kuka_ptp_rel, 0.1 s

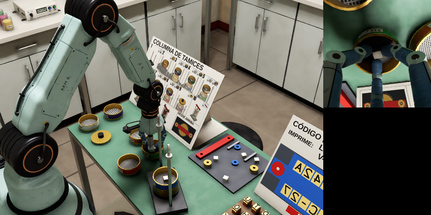R joints -7 32 122 -2 22 -40, 409 47 33, 0 0 -100, 67 75 0, 19, tips 0 -18 147, 14 8 146, -15 8 146. Torso joints 321. Base. Camera -131 -763 922, 47 65 -59, 79 -61 -4

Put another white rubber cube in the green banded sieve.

GRIP(21.3)
SET_index({index_x 1.2, index_y 0.8, index_z -0.1})
